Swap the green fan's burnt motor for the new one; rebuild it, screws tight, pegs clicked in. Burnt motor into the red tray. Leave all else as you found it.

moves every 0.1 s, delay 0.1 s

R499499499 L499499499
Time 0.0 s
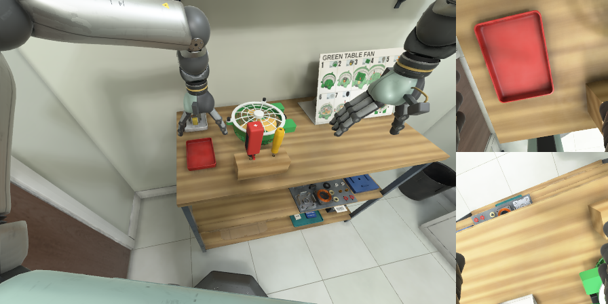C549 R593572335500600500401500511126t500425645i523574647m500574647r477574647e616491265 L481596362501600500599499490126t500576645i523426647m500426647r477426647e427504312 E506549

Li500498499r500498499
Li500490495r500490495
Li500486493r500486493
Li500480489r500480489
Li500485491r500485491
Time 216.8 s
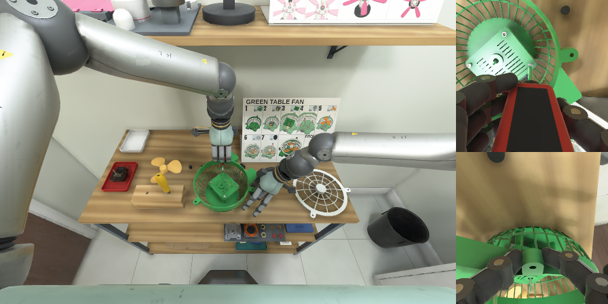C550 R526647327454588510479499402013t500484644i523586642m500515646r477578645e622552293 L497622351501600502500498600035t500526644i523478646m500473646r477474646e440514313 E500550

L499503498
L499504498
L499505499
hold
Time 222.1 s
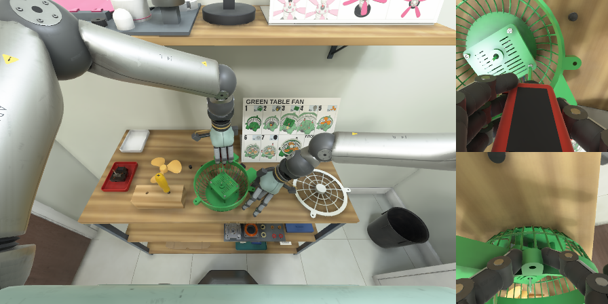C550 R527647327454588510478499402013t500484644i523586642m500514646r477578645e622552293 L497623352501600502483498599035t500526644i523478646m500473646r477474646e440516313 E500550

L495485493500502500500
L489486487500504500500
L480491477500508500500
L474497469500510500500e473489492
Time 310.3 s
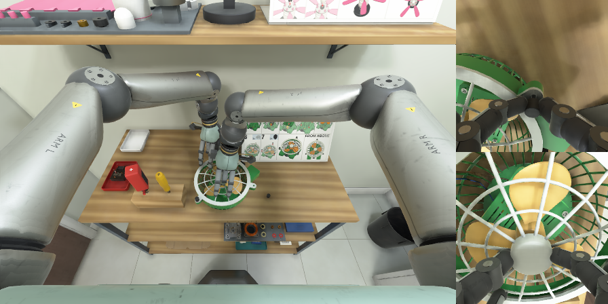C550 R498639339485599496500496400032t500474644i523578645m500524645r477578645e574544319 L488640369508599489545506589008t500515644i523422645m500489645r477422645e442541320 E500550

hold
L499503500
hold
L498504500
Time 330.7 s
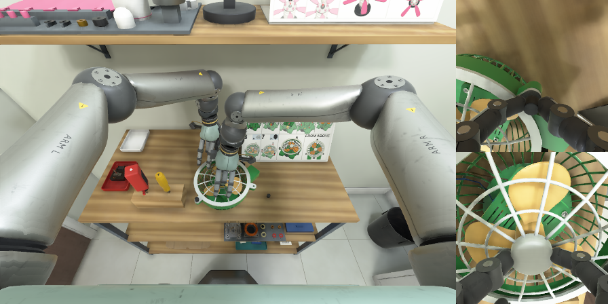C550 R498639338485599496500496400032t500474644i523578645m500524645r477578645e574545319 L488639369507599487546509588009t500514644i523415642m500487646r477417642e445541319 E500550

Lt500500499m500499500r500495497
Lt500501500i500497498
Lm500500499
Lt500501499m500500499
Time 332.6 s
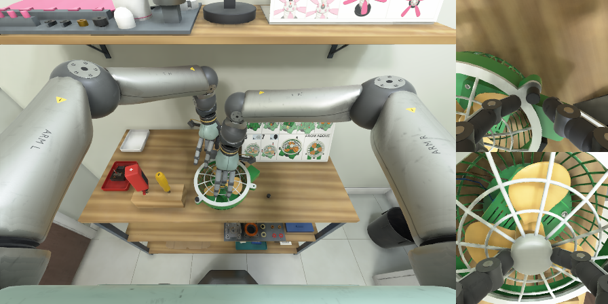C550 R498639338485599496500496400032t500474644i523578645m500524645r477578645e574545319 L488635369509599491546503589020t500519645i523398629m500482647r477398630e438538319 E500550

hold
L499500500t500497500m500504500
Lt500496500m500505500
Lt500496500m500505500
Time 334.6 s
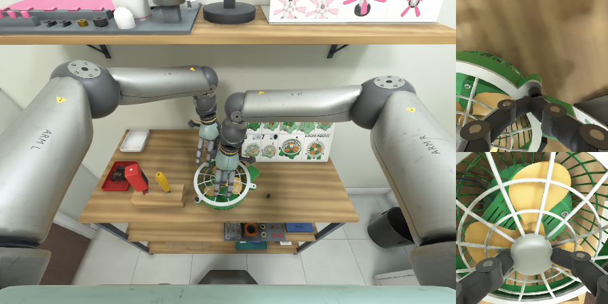C550 R498639338485599496500496400032t500474644i523578645m500524645r477578645e574545319 L488635369509599492546503589000t500507644i523410639m500495647r477410639e438538319 E500550

L499509498t500485492i500502501m500527484r500502501
Lt500484492i500503502m500528483r500503502
Lt500483491i500503502m500529482r500501501
Li500503502m500530481r500502501
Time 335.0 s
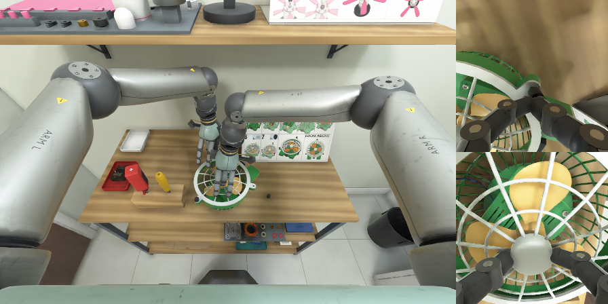C550 R497639339485599496500496400032t500474644i523578645m500524645r477578645e574545319 L488636369510599492546503589000t500507644i523412640m500496646r477411640e438539319 E500550

Lt500482490m500531480r500501500
L498506497t500484492i500500499m500527483r500500499
L498504497t500494496i500493495m500513492r500492495
L498502497t500506500i500487491m500496499r500487491
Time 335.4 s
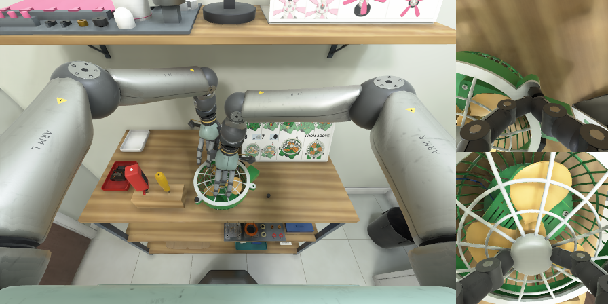C550 R497639338485599496500496400032t500474644i523578645m500524645r477578645e574545319 L488636369510599492546503589000t500507644i523412640m500496646r477410639e438538319 E500550

L499500498t500509501i500485489m500490500r500488490
L499498498t500509502m500490501r500494495
L499495498t500508502m500493501r500496496
L497495496499500501500t500504501
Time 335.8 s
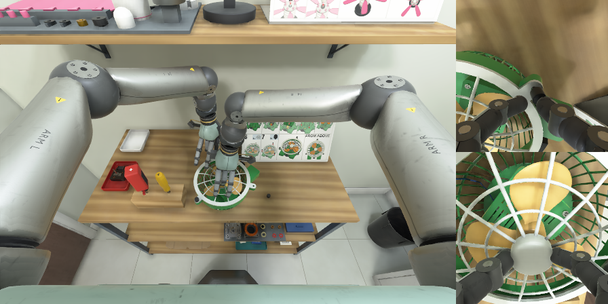C550 R497638338485599496500496400032t500474644i523578645m500524645r477578645e574544318 L488635368509599491546504589012t500516645i523398630m500486646r477401633e437538319 E500550

L495497492498500502500t500501500r500496496
L495500491497500501500r500496496
L496501495r500496496
L498502498
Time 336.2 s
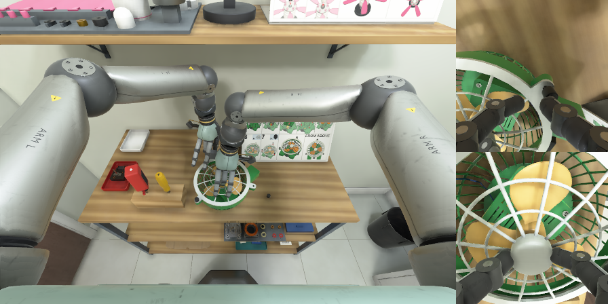C550 R497639338485599496500496400032t500474644i523578645m500524645r477578645e574544319 L486634365508599488546507589014t500517645i523397629m500485647r477402633e437537319 E500550

hold
hold
L500501498r500496496
L500502497
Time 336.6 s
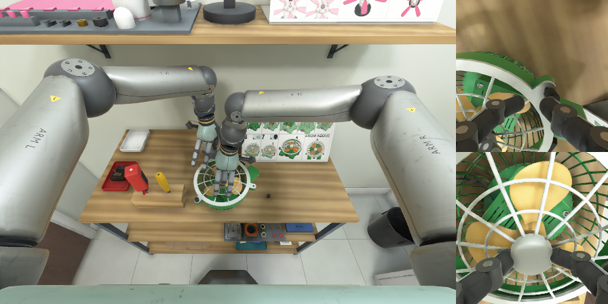C550 R497639338485599496500496400032t500474644i523578645m500524645r477578645e574545319 L486635365508599488546507589014t500517645i523397629m500485647r477402633e436537319 E500550

L500503497
L500504498
Lr500496496
hold
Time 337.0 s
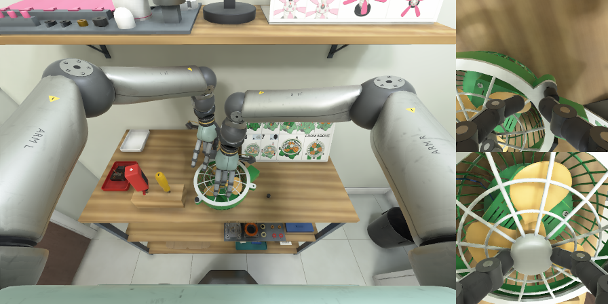C550 R498639338485599496500496400032t500474644i523578645m500524645r477578645e574545319 L486635365508599489546506589012t500515644i523397629m500485647r477402634e436537319 E500550

Lt500502501
L500504498
Lt500505502m500498500r500496496
L500502499t500510502m500494500
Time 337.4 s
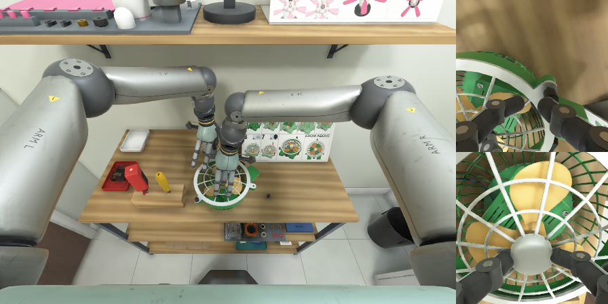C550 R498639338485599496500496400032t500474644i523578645m500524645r477578645e574545319 L486635365508599489546506589012t500515644i523397629m500485647r477403634e436537319 E500550

L500500499t500514502m500493500
R501506498 L500498499t500514502
R501501498 L500497500t500512501r500496497
R501500498 L502496505499501501500t500502500
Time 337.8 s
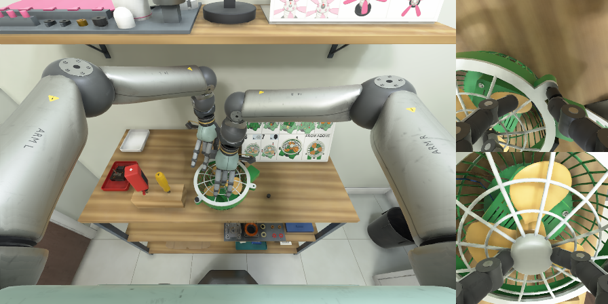C550 R498638338485599496500496400032t500474644i523578645m500524645r477578645e574544318 L486634364508599488546507589031t500528646i523397629m500478647r477403634e436537318 E500550

L504497507t500497499
L505498507499500501500t500495499r500496496
R500501498 L504500505
R500506498 L502502503r500496497
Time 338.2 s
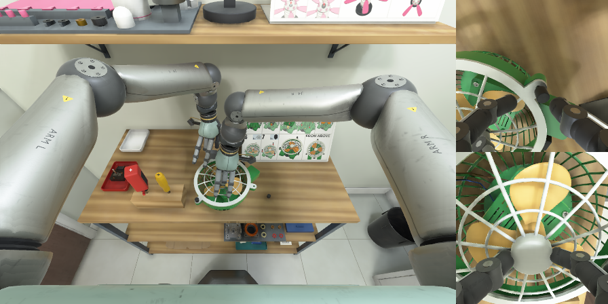C550 R498638337485599496500496400032t500474644i523578645m500524645r477578645e574544318 L488634368507599486546509588029t500525645i523397629m500478647r477401632e443537318 E500550

R500511498 L500503500r500498498
R500511498 Lr500497497
R500511498
hold
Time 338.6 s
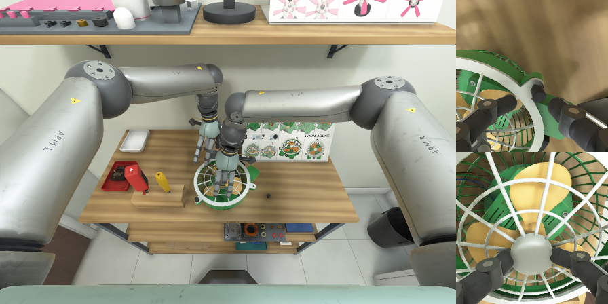C550 R498639338485599496500496400032t500474644i523578645m500524645r477578645e574545319 L488634368507599487546509588029t500524645i523397629m500478647r477398630e444538319 E500550

L499501500
hold
R500511498
R500508498
R500503498
R500500498
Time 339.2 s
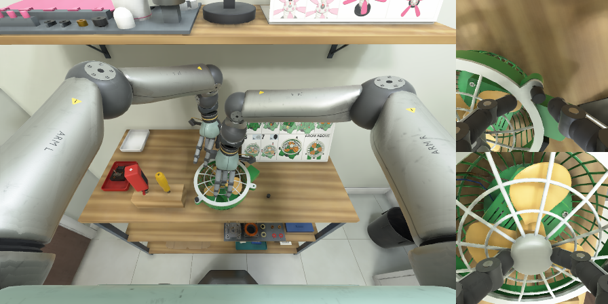C550 R498638338485599496500496400032t500474644i523578645m500524645r477578645e574545319 L488635369507599487546509588029t500524645i523397629m500478647r477398629e444538319 E500550

R499500498
R499500498501499500500
hold
hold
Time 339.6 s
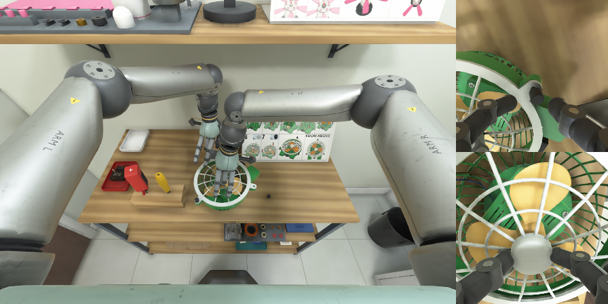C550 R498638337486599496501496400032t500474644i523578645m500524645r477578645e574544318 L488635368507599486546509588029t500524645i523397629m500478647r477398629e444538318 E500550

hold
R499506498 L500501498t500502500m500498500
R499511498 L501503498
L501505498m500498500
R500511498 L499507499
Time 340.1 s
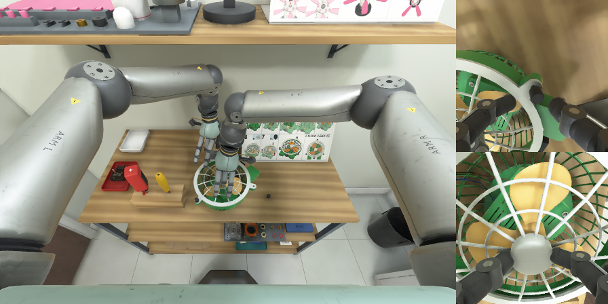C550 R497639338485599497501497400032t500474644i523578645m500524645r477578645e574545318 L488635368507599487546509588031t500525645i523397629m500477647r477398629e444539319 E500550

L498508500
L499508500
L500505499
hold
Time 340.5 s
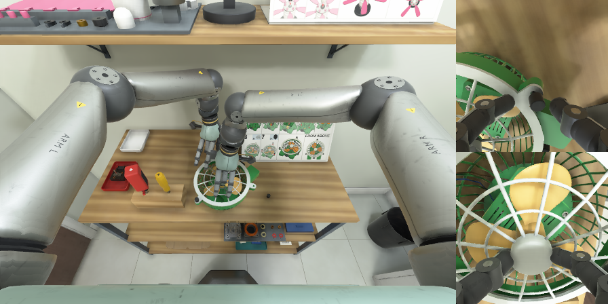C550 R498639338485599496501496400032t500474644i523578645m500524645r477578645e574545318 L488638368507599487546509588033t500526645i523397629m500476647r477398629e444541319 E500550

L499500499
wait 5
Lt500497500m500504500
Lt500495500m500505500
Lm500505500
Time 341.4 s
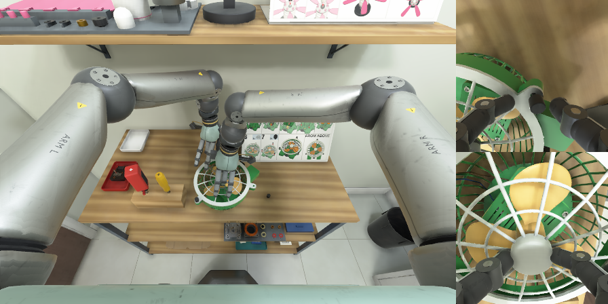C550 R497639338485599496501496400032t500474644i523578645m500524645r477578645e574545319 L488639368507599487546509588030t500525645i523397629m500477647r477398629e444541319 E500550

Lt500495500m500505500
Lt500495500m500505500
Lt500495500m500505500
Lt500501500m500505500
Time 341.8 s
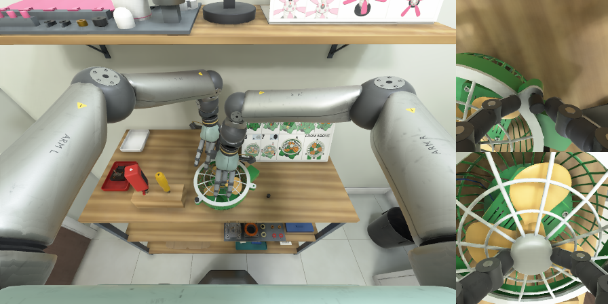C550 R497639338485599496501496400032t500474644i523578645m500524645r477578645e574545319 L488639368507599487546509588020t500521645i523397629m500483647r477398629e444541319 E500550

Lt500502500m500505500
Lm500505500
Lm500506500
Lt500499500m500502499
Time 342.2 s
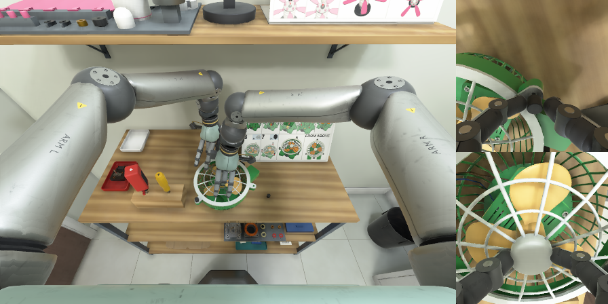C550 R497639338485599496501496400032t500474644i523578645m500524645r477578645e574545319 L488639368507599487546509588015t500521645i523397629m500488647r477398629e444541319 E500550

Lt500495499i500502501m500507497r500502501
Lt500489496i500505504m500515492r500505505
Lt500484494i500506505m500522488r500506505
Li500506505r500506505
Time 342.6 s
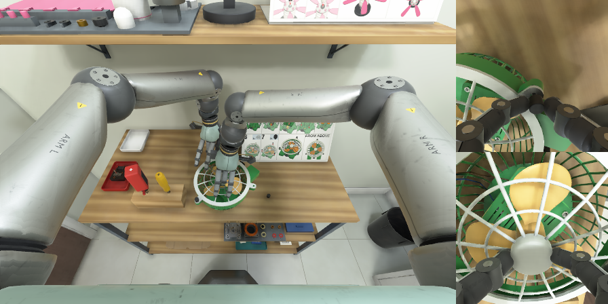C550 R497639338485599496501496400032t500474644i523578645m500524645r477578645e574545319 L488639368507599487546509588011t500519645i523400631m500491646r477399630e444541319 E500550

Lt500485494i500506505m500522488r500508506
Li500507505r500505503
Li500507504r500502501
Li500507504
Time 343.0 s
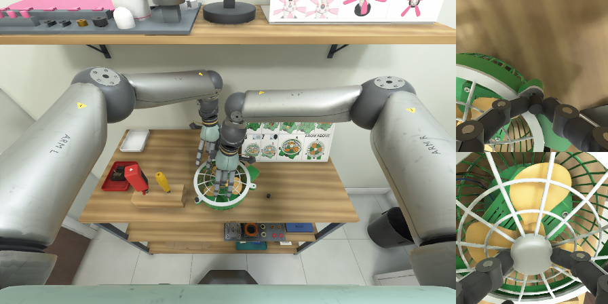C550 R497639338485599496501496400032t500474644i523578645m500524645r477578645e574545319 L488639368507599487546509588009t500518644i523408638m500491646r477413641e444541319 E500550

Lt500488495i500507504m500518491r500498498
L500500499t500490496i500507504m500515493
L499501499t500492497i500507504m500513494
L498501498i500507503m500512495
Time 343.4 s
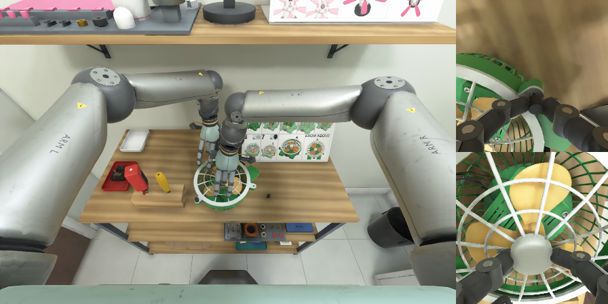C550 R498639338485599496501496400032t500474644i523578645m500524645r477578645e574545319 L488639368507599487546509588009t500518644i523417642m500491646r477416643e444541319 E500550

L497501498t500493498m500511496
L497501497t500494498m500510496
L497501497
hold
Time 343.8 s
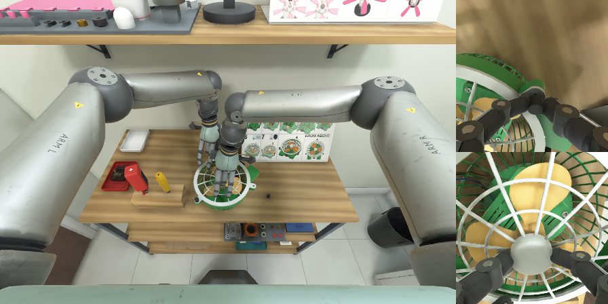C550 R497639338485599496501496400032t500474644i523578645m500524645r477578645e574545319 L488639368507599487546509588010t500518644i523422645m500490646r477416643e443541319 E500550

hold
L497501499t500486495i500495498m500523488r500493495
Lt500474487i500494498m500538473r500492495
Lt500465479i500497499m500547459r500493495
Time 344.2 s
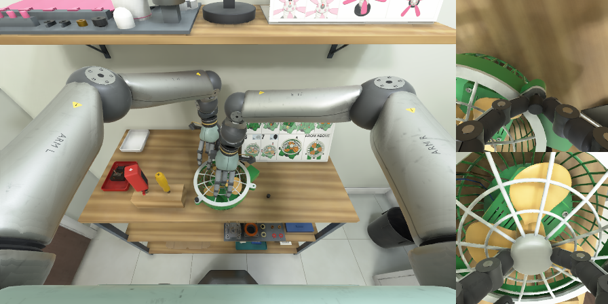C550 R497639338485599496501496400032t500474644i523578645m500524645r477578645e574545319 L488639367507599487546508588009t500518644i523420644m500492646r477415643e442541319 E500550

Li500501501r500496497
Li500503501r500499499
Li500503501m500547459r500504502
Li500503501r500506503
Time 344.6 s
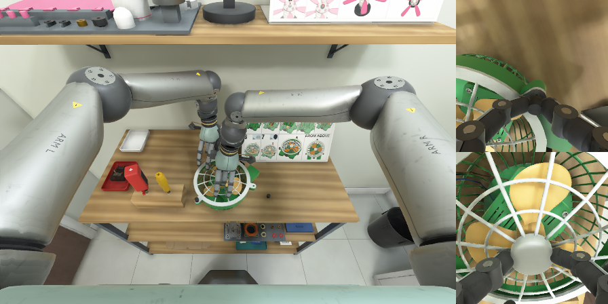C550 R497639338485599496501496400032t500474644i523578645m500524645r477578645e574545318 L488639367507599487546509588007t500516643i523420644m500492646r477411639e442541319 E500550

hold
L498501499r500506503
L498503499r500506503
L498506499
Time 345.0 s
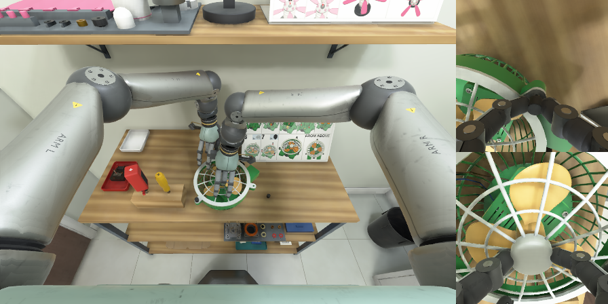C550 R497639338485599496501496400032t500474644i523578645m500524645r477578645e574545319 L488639368507599487546508588007t500516643i523422645m500492646r477419644e442541319 E500550

L498509499
L498511499
L498512499
L498513499
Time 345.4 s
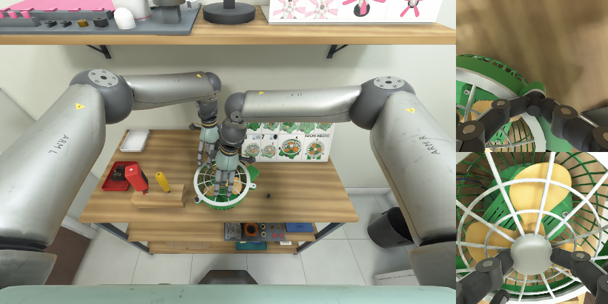C550 R497639339485599496501496400032t500474644i523578645m500524645r477578645e574545319 L488640368507599487546508588007t500515642i523422645m500491646r477421645e443542320 E500550

hold
L498513499
hold
hold
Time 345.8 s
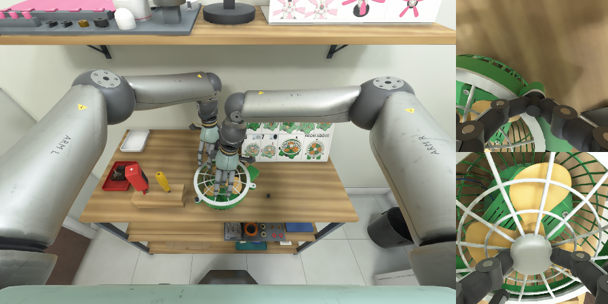C550 R497639339485599496501496400032t500474644i523578645m500524645r477578645e574545320 L488640369507599487546508588007t500515642i523422645m500490645r477421645e444542320 E500550

Rt500527489m500458479 L498510498t500472485i500501501m500543467r500502501
R500510498t500524491m500462483 L498507498t500477489m500538475
R500506498t500522493m500466486 L498504499t500480491m500534479
R500501498t500520494m500468488 L498501499t500482493m500532482
R500500498t500519494m500470489 L499501498t500483494m500530484
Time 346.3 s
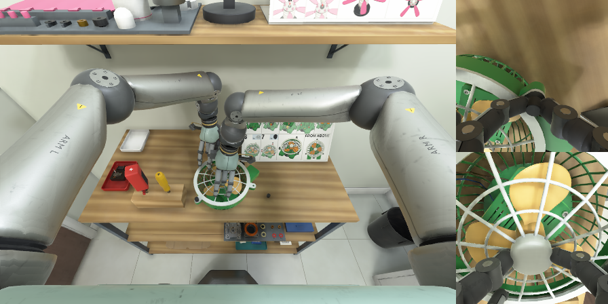C550 R497638338485599496501496400033t500474644i523578645m500524645r477578645e574545319 L488640368507599487546509588007t500515642i523422645m500490646r477423645e443542320 E500550

R499500498500499500500t500518494m500471489 Lt500484494m500528485
Rt500518495m500472490 Lt500485494m500527485
Rt500517495m500473490 Lt500485494m500526486
Lm500525486
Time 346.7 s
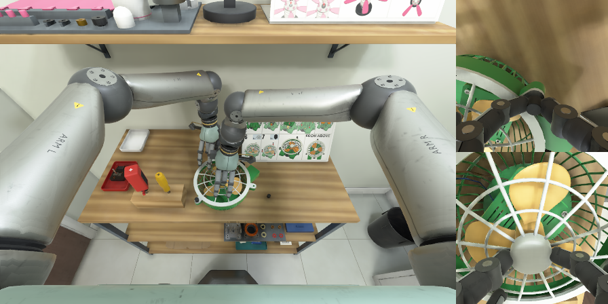C550 R497638337485599496502496400033t500473644i523578645m500524646r477578645e574544318 L488639367507599487546509588008t500516643i523423646m500490646r477423646e443541319 E500550

Rt500517495 L499502498t500486495m500525487
Rt500520493i500501500m500469487r500501499 Lt500489496m500519491
Rt500530487i500502499m500456476 L499501498t500496499m500507498
Rt500532485i500501500m500454473 L499500499t500500499m500499500
Rt500533485m500454473 Lt500501500
Ri500499500r500499500
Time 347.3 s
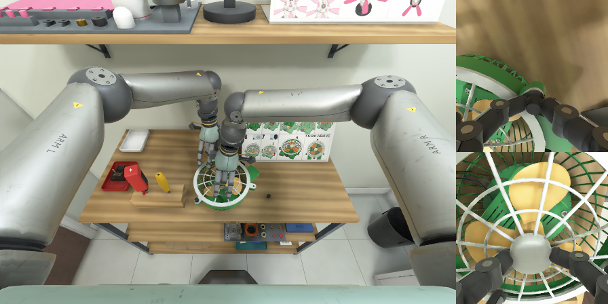C550 R497638337485599496502496400032t500473644i523579644m500523646r477579644e574544318 L488639367507599487546509588011t500517643i523423646m500488647r477423646e443541319 E500550

Rt500532486m500453473 L500500498t500501500m500500499
R500502499 L500499498t500503500m500499500
R500506499 L500495498m500498500
R500511499 L500491499501500500500m500499500
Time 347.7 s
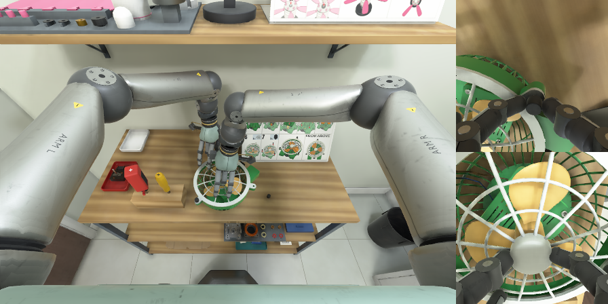C550 R497638337485599496502496400032t500474644i523578645m500524646r477577645e574544318 L488639367507599487546509588014t500519644i523423646m500487647r477423646e443541319 E500550

R500512499 L499489501505499498500i500493496m500498500r500493496
L498491502508499496500t500501501i500486492m500496500r500486492
L498494502506499496500i500483490r500486492
Lt500500501i500487491m500497500r500487491
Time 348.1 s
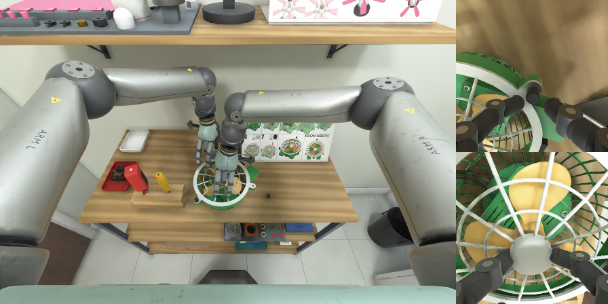C550 R497639338485599496502496400032t500474644i523578645m500524645r477577645e574545319 L488635369511599495545500589020t500521644i523411639m500484647r477412639e434538319 E500550

Lt500499501i500489492r500489492
Li500491493r500491494
hold
Lr500496497
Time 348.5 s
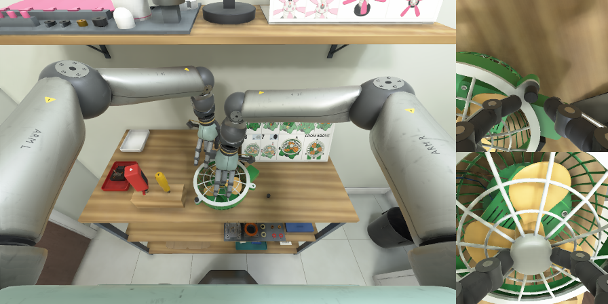C550 R497639338485599496502496400032t500474644i523578645m500524645r477577645e574545319 L488635369511599495545500589020t500520645i523399630m500482647r477399631e434538319 E500550

Lt500497500m500504500
L499500500t500495500i500499499m500505500
Lt500495500m500505500
Lt500496499m500506498
Lt500486495i500504503m500520491r500502502
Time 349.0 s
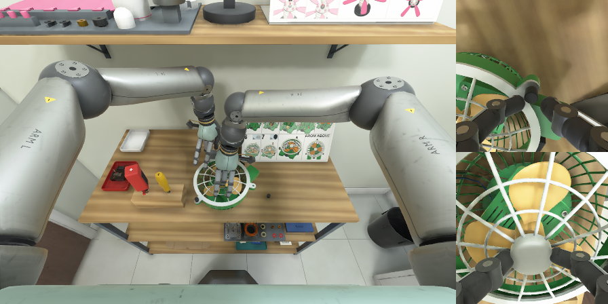C550 R497639338485599496502496400032t500474644i523578645m500524645r477577645e574545319 L487635369511599495545500589013t500517645i523398629m500486647r477398630e434538319 E500550

Lt500498499i500500501m500503499r500500499
Lt500491496i500503502m500511495r500501501
Lt500503502i500498498m500492504r500498498
hold
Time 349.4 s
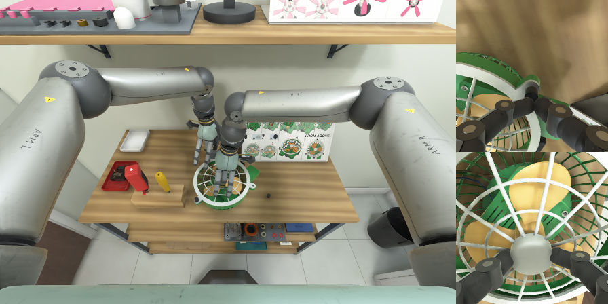C550 R497639338485599496502496400032t500474644i523578645m500524645r477577645e574545319 L487635369511599495545500589000t500510643i523400631m500496643r477400632e434538319 E500550

Lm500493503
Lr500497497
L499501499t500501500
L499503499i500499500
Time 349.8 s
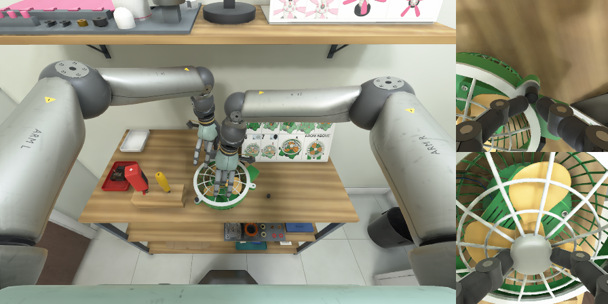C550 R497639338485599496502496400032t500474644i523578645m500524645r477577645e574545319 L487635369511599495545500589007t500513645i523398629m500489647r477399631e434538319 E500550

L499506499
L499507499
L500506499
hold
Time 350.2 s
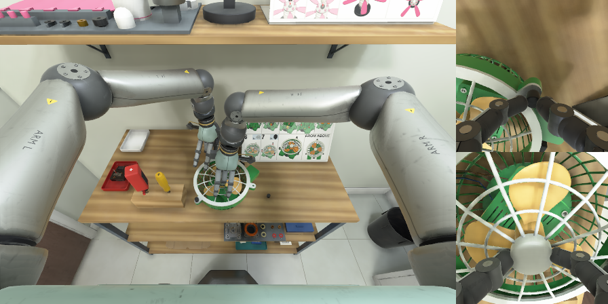C550 R497639338485599496502496400032t500474644i523578645m500524645r477577645e574545319 L487637368511599495545500589007t500513645i523397629m500488647r477400631e434539319 E500550

hold
Lt500496499m500508497r500498498
Li500502502r500499499
Lr500501500
L499504499i500503502
L499505499i500502502
L499506499
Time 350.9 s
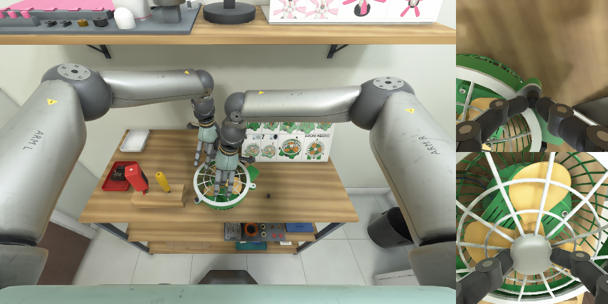C550 R497639338485599496502496400032t500474644i523578645m500524645r477577645e574545319 L487637368511599495545499589006t500513644i523400632m500489646r477404635e433539319 E500550

L499507499i500503502
Lt500496499i500501501r500496497
hold
Li500501501
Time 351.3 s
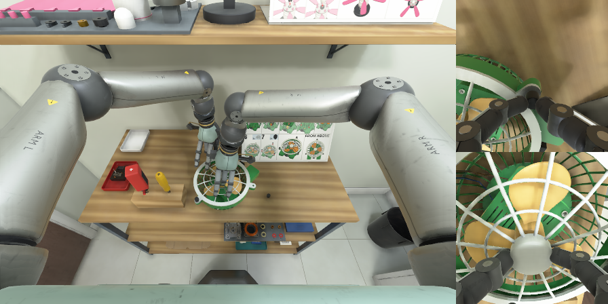C550 R497639338485599496502496400032t500474644i523578645m500524645r477577645e574545319 L487637369511599495545499589006t500513644i523402633m500489646r477405635e433540319 E500550

Li500500499
L499507498
L499509498i500500499
L499511498i500501501
